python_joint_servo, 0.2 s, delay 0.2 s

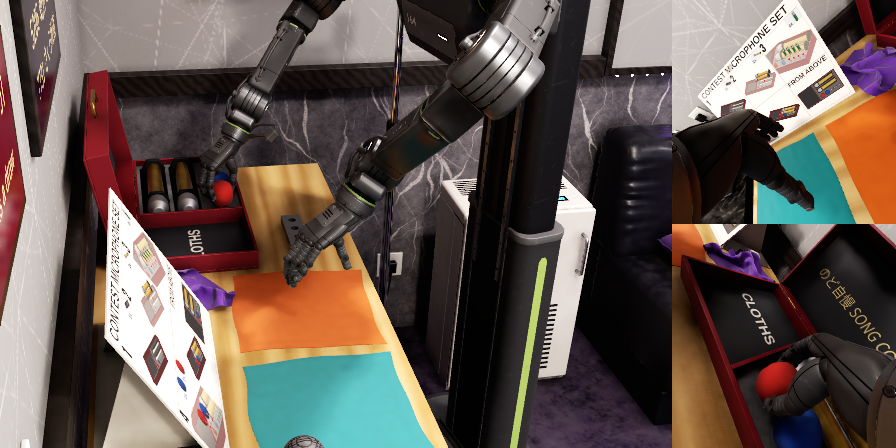R joints 21 63 -69 90 22 -16 44, 419 -327 58, 1 0 -100, 94 33 1, 37, tips 12 11 104, 21 60 105, 5 60 105, -8 36 47, -18 35 43. L joints 89 52 -141 122 8 -55 114, 415 226 177, 0 0 -100, -100 0 0, 81, tips 13 10 103, 18 -89 104, 3 -90 105, -11 -90 102, -24 -88 86. Torso joints 925. Base. Camera 883 1353 911, -35 -81 -47, -92 39 3
right.servo_j([0.363, 1.092, -1.197, 1.570, 0.385, -0.280, 0.774])
right.gripper.move(0.037)
right.move_thumb(0.012, 0.011, 0.104)
right.move_index(0.021, 0.060, 0.105)
right.move_middle(0.005, 0.060, 0.105)
right.move_ring(-0.008, 0.036, 0.047)
right.move_little(-0.018, 0.035, 0.043)
left.servo_j([1.556, 0.915, -2.469, 2.138, 0.137, -0.957, 1.993])
left.gripper.move(0.081)
left.move_thumb(0.013, 0.010, 0.103)
left.move_index(0.018, -0.089, 0.104)
left.move_middle(0.003, -0.090, 0.105)
left.move_ring(-0.011, -0.090, 0.102)
left.move_little(-0.024, -0.088, 0.086)
torso.move(0.925)
base.move(0.000, 0.000, 0.000)

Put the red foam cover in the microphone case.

right.servo_j([0.358, 1.074, -1.196, 1.541, 0.379, -0.266, 0.771])
right.gripper.move(0.025)
right.move_thumb(0.014, 0.025, 0.102)
right.move_index(0.019, 0.055, 0.104)
right.move_middle(0.005, 0.053, 0.104)
right.move_ring(-0.008, 0.036, 0.046)
right.move_little(-0.018, 0.034, 0.044)
left.servo_j([1.556, 0.914, -2.469, 2.137, 0.138, -0.957, 1.992])
